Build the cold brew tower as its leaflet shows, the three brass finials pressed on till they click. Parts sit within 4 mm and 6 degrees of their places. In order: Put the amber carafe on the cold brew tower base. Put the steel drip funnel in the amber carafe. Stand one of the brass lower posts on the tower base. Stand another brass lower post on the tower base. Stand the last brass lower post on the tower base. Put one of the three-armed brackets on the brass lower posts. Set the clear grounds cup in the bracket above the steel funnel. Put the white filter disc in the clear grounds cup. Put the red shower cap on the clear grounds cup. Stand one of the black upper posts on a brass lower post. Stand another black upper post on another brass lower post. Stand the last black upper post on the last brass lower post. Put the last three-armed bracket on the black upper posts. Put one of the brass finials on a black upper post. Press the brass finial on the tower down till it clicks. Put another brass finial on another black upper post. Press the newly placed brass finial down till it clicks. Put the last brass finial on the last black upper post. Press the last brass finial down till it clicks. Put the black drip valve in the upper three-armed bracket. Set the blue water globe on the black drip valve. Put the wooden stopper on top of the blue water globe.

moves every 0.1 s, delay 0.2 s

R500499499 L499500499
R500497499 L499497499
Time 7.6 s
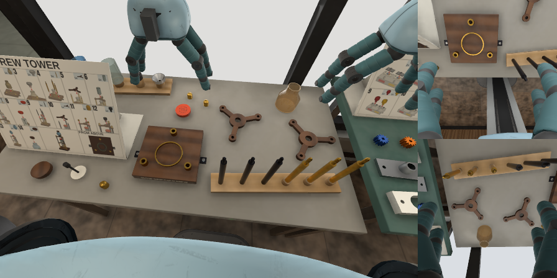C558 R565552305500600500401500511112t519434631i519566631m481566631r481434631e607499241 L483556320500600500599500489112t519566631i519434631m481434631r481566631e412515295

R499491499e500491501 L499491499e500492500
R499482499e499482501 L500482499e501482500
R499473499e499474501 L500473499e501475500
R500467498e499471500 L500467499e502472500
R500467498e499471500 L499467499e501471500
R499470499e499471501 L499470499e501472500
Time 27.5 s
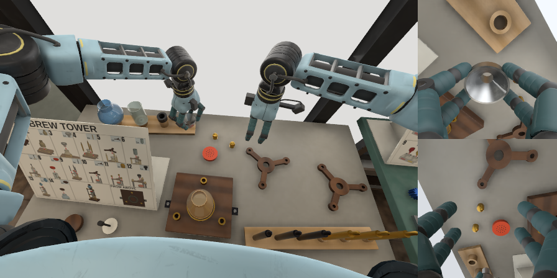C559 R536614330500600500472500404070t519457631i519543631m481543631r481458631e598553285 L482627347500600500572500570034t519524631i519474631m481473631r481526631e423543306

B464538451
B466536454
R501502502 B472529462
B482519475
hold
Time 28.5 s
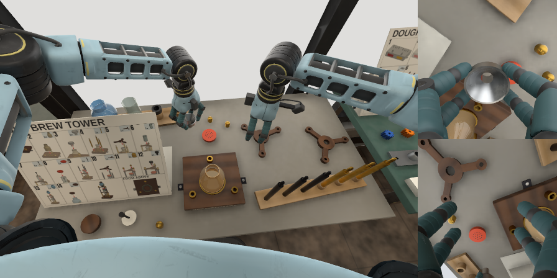C559 R537614330500600500472500404070t519457631i519543631m481543631r481458631e598553284 L482627348500600500572500570034t519524631i519474631m481473631r481526631e423544307

hold
hold
hold
hold
hold
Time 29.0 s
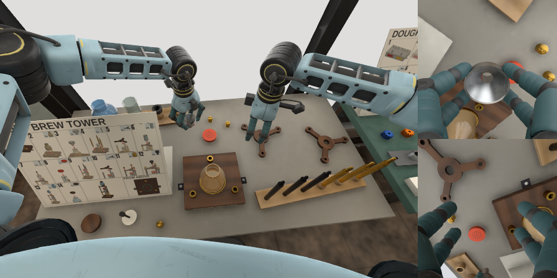C559 R537614330500600500472500404070t519457631i519543631m481543631r481458631e599553285 L483627348500600500572500570034t519524631i519474631m481473631r481526631e423544308

hold
hold
R500500499 L500500499
R500505499e499506501 L500505499e502506501
R500514499e499515501 L500513499e501515500
R500521499e499522501 L500521499e501524501
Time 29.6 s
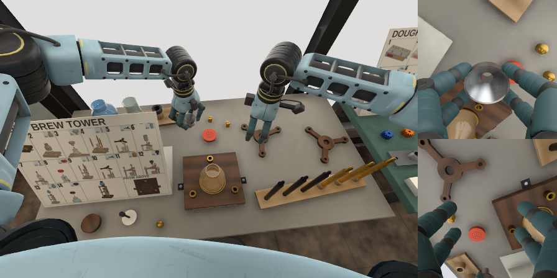C559 R537614330500600500472500404070t519457631i519543631m481543631r481458631e599553285 L483627348500600500572500570034t519524631i519474631m481473631r481526631e423544308

R500523499e499525501 L500523499e501526500
R500519499e499521501 L500519499e501521501
hold
hold
hold
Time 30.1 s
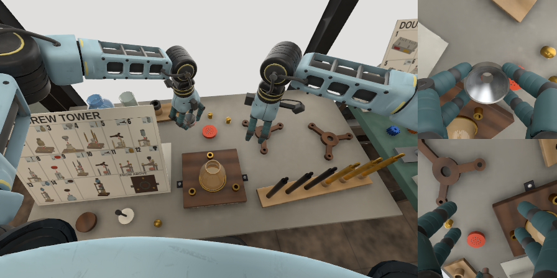C559 R537614330500600500472500404070t519457631i519543631m481543631r481458631e599552285 L483627348500600500572500570034t519524631i519474631m481473631r481526631e424543307

hold
hold
R506497496500499500500 L502496493
R513492491500498500500 L506491485
R524485484500495500500 L512483472
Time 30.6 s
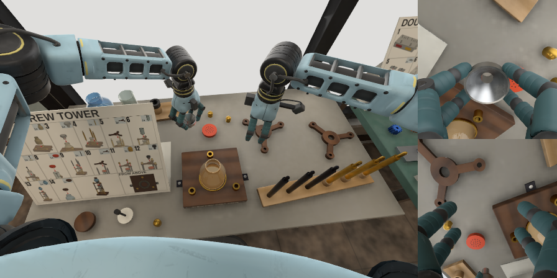C559 R537614330500600500472500404070t519457631i519543631m481543631r481458631e599553285 L483627348500600500572500570034t519524631i519474631m481473631r481526631e423543308

R534480477500492500500 L517476461
R544475471500489500500 L521470451
R551472467500486500500 L524466445
R555471465500484499500 L526464441
R557472464499482499500 L526463439
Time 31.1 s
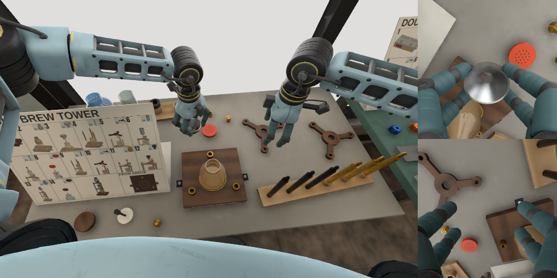C559 R549607323500600501481501402070t519457631i519543631m481543631r481457631e608550277 L488619335500600501572499570034t519524631i519474631m481473631r481526631e422539307

R559474463499482499500 L525463439
R560476463499481499500 L524465441e516478499
R561479462499482499500 L522476446e519482500
R560482463499483499500 L519490454e520490502
R555493466499486499500 L513506468e518498503
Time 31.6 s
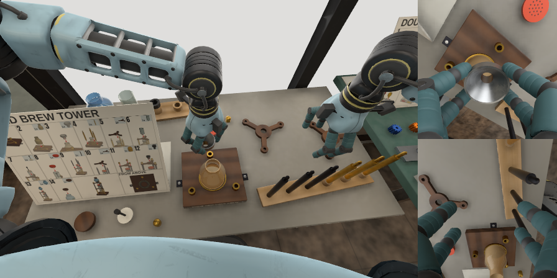C558 R572597309500600501506501400070t519457631i519543631m481543631r481457631e623547255 L499605312500600501572499570034t519524631i519474631m481473631r481526631e424530306

R547504472499489499500 L507517482
R532515481499493499500 L502516492
R517521489499495499500 Lt499490498i501516496m501518495r501483495
R507517495
hold
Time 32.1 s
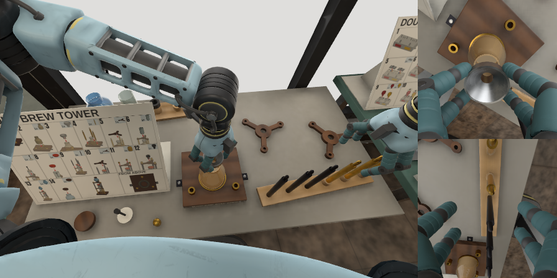C558 R591597298500600501522501403070t519457631i519543631m481543631r481457631e628546232 L503607302500600501572500570034t519524631i519474631m481473631r481526631e431528307

R500503498 L499500499
hold
hold
hold
hold
hold
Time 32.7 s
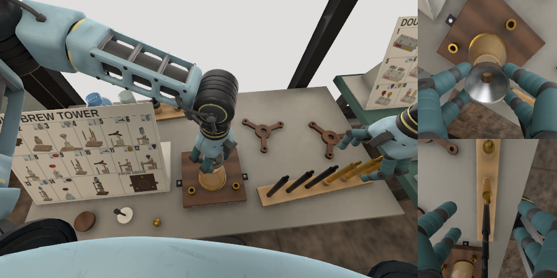C558 R592600297500600500524500403070t519457631i519543631m481543631r481457631e628547229 L503608302500600500572500570034t518525631i519474631m481473631r481526631e431529307

R497499499 L498500499
hold
L498500500
hold
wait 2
L499502499
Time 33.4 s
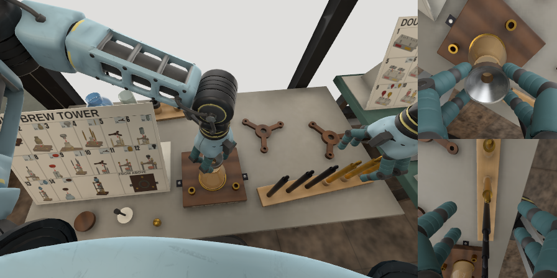C558 R592600297500600500524500403070t519457631i519543631m481543631r481457631e628547229 L503608302500600500572500570034t518525631i519474631m481473631r481526631e431529307

L498504499
L498507499
L499509499
L499512499
L499514499
L499515499
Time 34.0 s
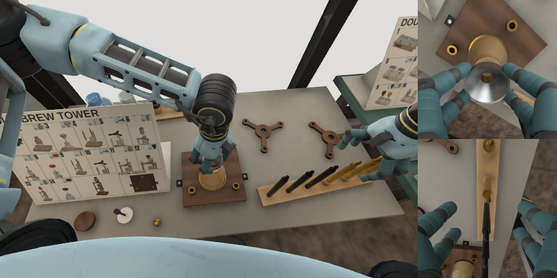C558 R592600297500600500524500403070t519457631i519543631m481543631r481457631e628547229 L503611302500600500572500570034t518525631i519474631m481473631r481526631e431530308

L499515499
L499513499
L499511499
L499507499
L499504499
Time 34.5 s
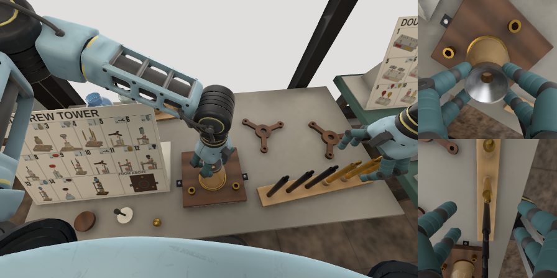C558 R592600297500600500524500403070t519457631i519543631m481543631r481457631e628547229 L503617302500600500572500570034t518525631i519474631m481473631r481526631e432533309

hold
hold
R499514500t500506500i500493500m500494500r500505500
R500528500t500512500i500487500m500488500r500511500
R500535500t500512500r500511500
R500534499t500512500i500488500m500488500r500512500
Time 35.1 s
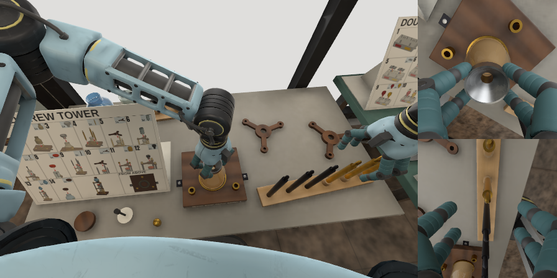C558 R592601297500600500524500403068t519458631i519542631m481542631r481458631e628547230 L503618302500600500572500570034t518525631i519474631m481473631r481526631e433534309

R499527499t500512500i500488500m500488500r500512500
R499520498t500512500i500488500m500488500r500513500
R499512499t500512500i500488500m500487500r500513500
Rt500511500i500488500m500487500r500513500
Rt500503499i500496499m500495498r500505498
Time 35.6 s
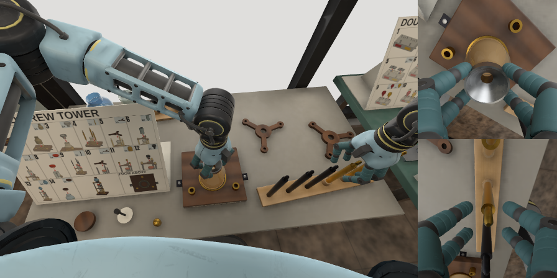C558 R592614297500600500524500403030t519478631i519524631m481525631r481475632e628548230 L503618302500600500572500570034t518524631i519474631m481473631r481526631e432534309

Rt500508497i500488496m500488495r500513495
Rt500513494i500481491m500481491r500519491
R499499499t500516494i500477490m500479490r500522490
R499495499t500514494i500478490m500485493r500515493 Lt500495499i500508498m500509498r500492498
R499487499t500514494i500477489 L499500500t500501500i500501500m500501500r500501500
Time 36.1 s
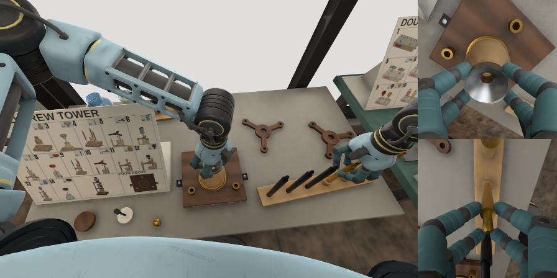C558 R592615297500600500524500403011t519487630i519514630m481508628r481493628e628549231 L503618302500600500572500570034t518524631i519474631m481473631r481526631e432534309

R499475499 L499499500t500502500i500498500m500498500r500502500
R499461499r500513493 Lt500504500i500496500m500496500r500504500
R499448499 L499494499t500511500i500489500m500490500r500510500
R497437499 L499487499t500516500i500484500m500484500r500515500
R494431498500500500500 L497475499t500511500i500489500m500490500r500511500
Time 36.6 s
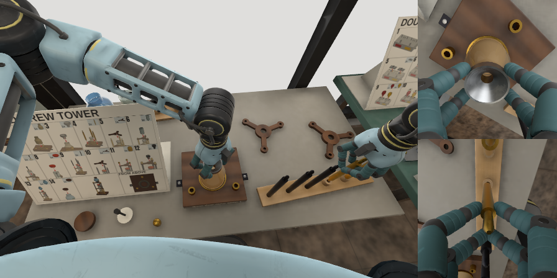C558 R592609297500600500524500403010t519488630i519514630m481506627r481495627e628548230 L503618302500600500572500570039t518527631i519472631m481471631r481528631e432534309

R490428498 L494462501i500495500m500495500r500505500
R484428497 L484452504
R476429496e496485529 L472446510m500501500
R463436494 L461445514
R449447492 L453447517
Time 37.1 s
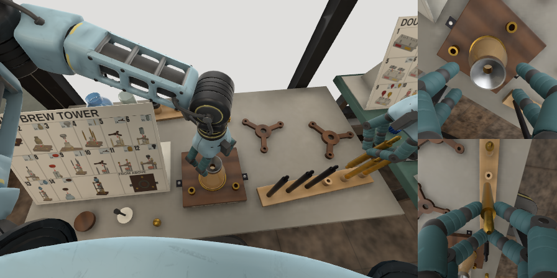C558 R590582297500600501524501403010t519488630i519514630m481506627r481495627e628545232 L501607303500600501572500570065t518541631i519460631m481459631r481541631e428529307

R437465490 L448449518
R430484489 L447450519
R427499489 L447450519e457493469
R426508490 L448450519
R426511490e469484554 L449452518499500501500
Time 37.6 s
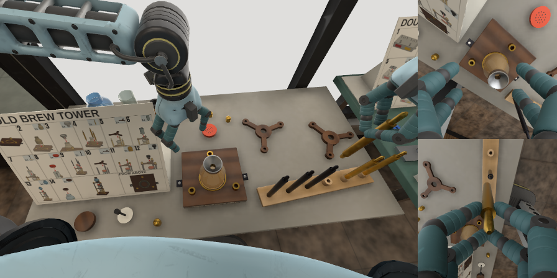C558 R571564294501600501524501403010t519488630i519514630m481506627r481495627e625538249 L484586310501600501572499570065t518541631i519460631m481460631r481540631e408523297

R426513491e463484554 L452455516
R426514492e456484553 L459461514
R426515493e451485551 L468469511
R426515493 L478479507
R427516494 L488488503
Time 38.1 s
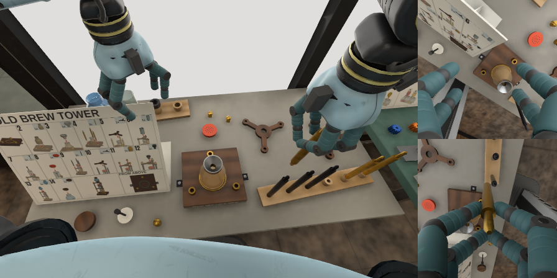C558 R542568291502600501524500403010t519488630i519514630m481506627r481495627e612531271 L465567317501600500572499570065t518541631i519460631m481460631r481540631e395523286

R427517495
R427519496
R428522496
R430528496 L500499499
R435536496
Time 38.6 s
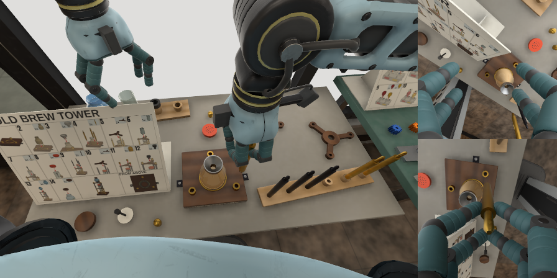C558 R513574290502600500524500403010t519488630i519514630m481506627r481495627e587527288 L459562319500600500572500570065t518541631i519460631m481460631r481540631e393522283

R442545497
R454552497
R468556497
R481552498
R491543498
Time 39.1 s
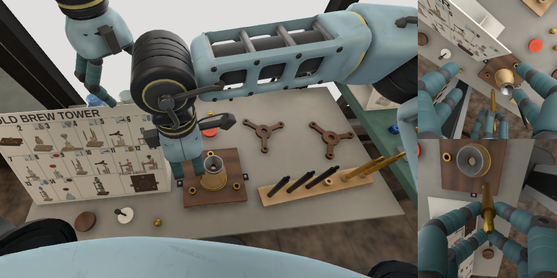C558 R488589289502600500524499403010t519488630i519514630m481506627r481495627e563531296 L459562319500600500572500570065t518541631i519460631m481460631r481540631e394522283

R497530499
R499517498
hold
R501502499500500501500
R501501499
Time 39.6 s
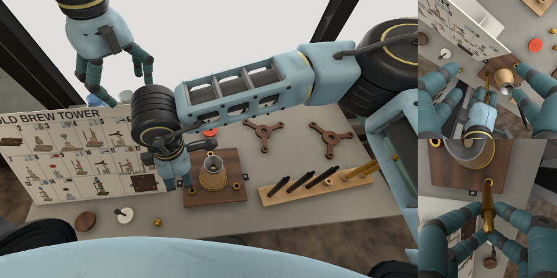C558 R483605289501600500524500403010t519488630i519514630m481506627r481495627e557538297 L459562319500600500572500570065t518541631i519460631m481460631r481540631e394522283

R501500499
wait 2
R502499499 L502499499
L503499498
hold
R502500498
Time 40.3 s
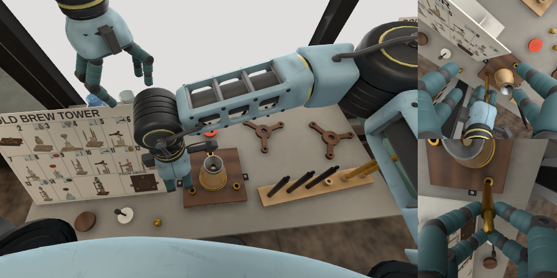C558 R483606289500600500524500403010t519488630i519514630m481506627r481495627e558538297 L459562319500600500572500570065t518541631i519460631m481460631r481540631e394522283

hold
hold
hold
R501502499
R501504499499500499500
R502507499
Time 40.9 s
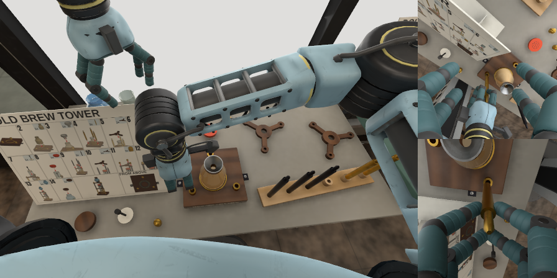C558 R483606289500600500524500403010t519488630i519514630m481506627r481495627e558538297 L460562319500600500572500570065t518541631i519460631m481460631r481540631e394522284

R502509499
R501511499
R501512499
R501512499
R501511499
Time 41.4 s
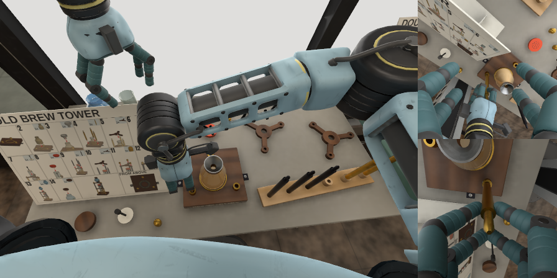C558 R483609289501600499524499403010t519488630i519514630m481506627r481495627e557540297 L460562319500600500572500570065t518541631i519460631m481460631r481540631e394522284

R501507499
R501504499
hold
hold
R501500499t500510496i500482492m500490495r500510495
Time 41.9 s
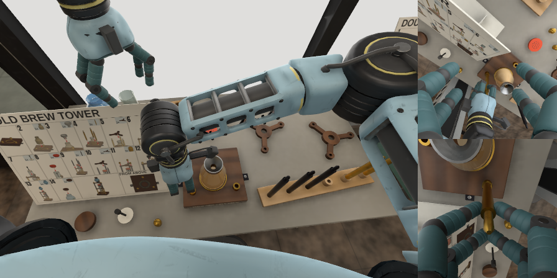C558 R483613289501600499524499403010t519488630i519514630m481506627r481495627e557541297 L460562319500600500572500570065t518541631i519460631m481460631r481540631e394522284

Rt500503499i500494498m500496499r500503499
R501499499t500499500i500501500m500501500r500499500
R501497499t500497500i500503500m500503500r500497500
R501491499t500495500i500505500m500505500r500495500
R500482499t500482500i500518500m500519502r500480502
R499470499t500472500i500528500m500532503r500468503
R500461499t500477500i500522500m500529502r500471502
R504457499m500520501r500480501
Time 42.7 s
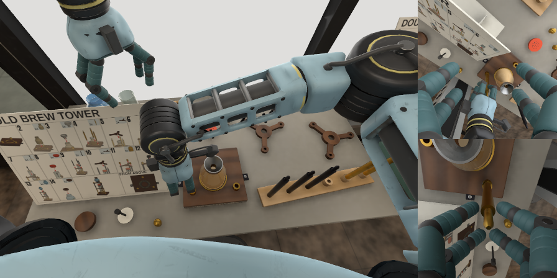C558 R483611289501600499524499403025t519480631i519521631m481513629r481488629e557540297 L460562319500600500572500570065t518541631i519460631m481460631r481540631e394522284

R512458500
R528465501i500502500
R545473503m500502500r500498500
R560482504
R568489505
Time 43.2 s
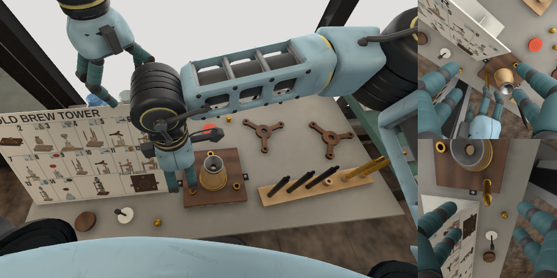C558 R486595289501600499524499403069t519457631i519542631m481542631r481458631e562533296 L460562319500600500572500570065t518541631i519460631m481460631r481540631e394522284

R572494505
R573498505
R573500504
R573501504
R574501504
